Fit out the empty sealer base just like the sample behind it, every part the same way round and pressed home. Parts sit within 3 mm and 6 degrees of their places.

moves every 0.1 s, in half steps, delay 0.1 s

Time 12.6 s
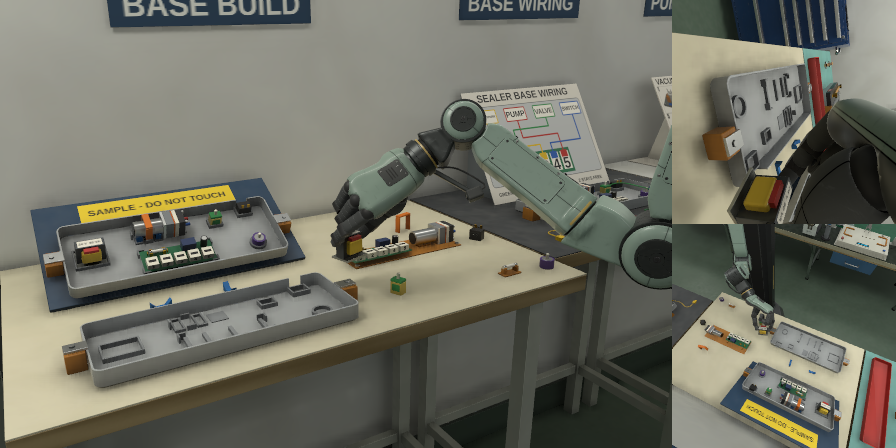C519 R501588491452576544430497428026t520524648i520584650m508554576r487552568e615581454

R393494430499512504500
R394496428499512504500
R392496427501510503500
R392496427499510502500
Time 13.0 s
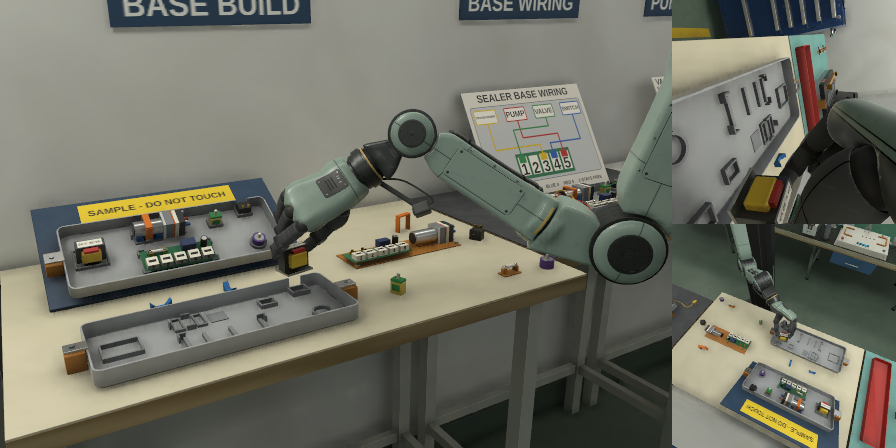C519 R478587476456576548424497435026t520524648i520584650m508554576r487552568e602579454

R391500429499510502500t501530492
R391502429501510503500
R391502429501510503500
R396502432501510503500
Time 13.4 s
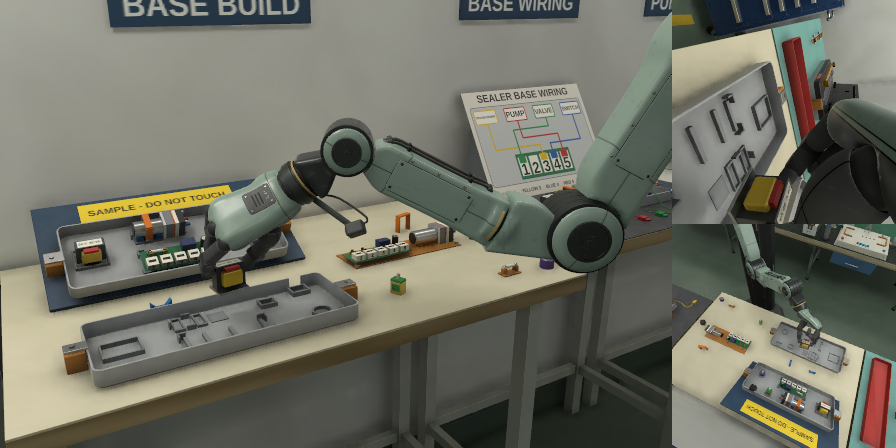C519 R451588458461576552418497443026t520524648i520584650m508554576r487552568e578570448

R405504437499510502500
R414506441499508502500
R423510450501506503500
R433514456501506503500
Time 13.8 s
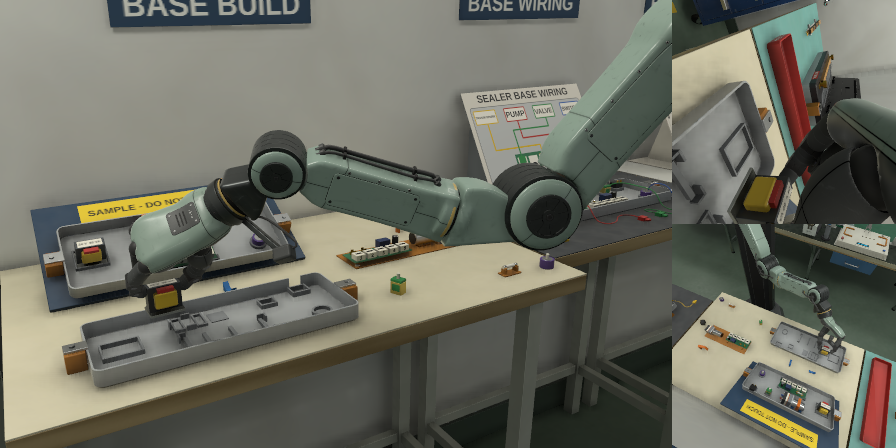C519 R433589446465576555414497449026t520524648i520584650m508554576r487552568e564561442

R445518464499506502500
R458522473499504502500
R475524486
R489520495
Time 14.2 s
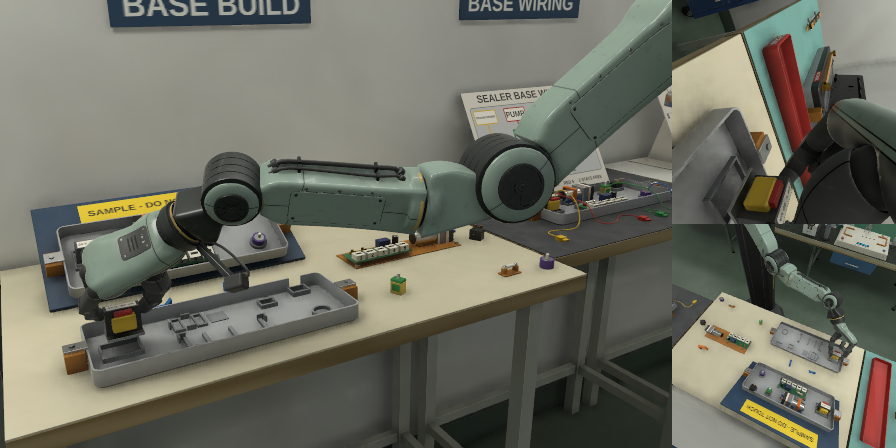C519 R422595438467576556412496453026t520524648i520584650m508554576r487552568e551548436

R497510501
hold
hold
hold
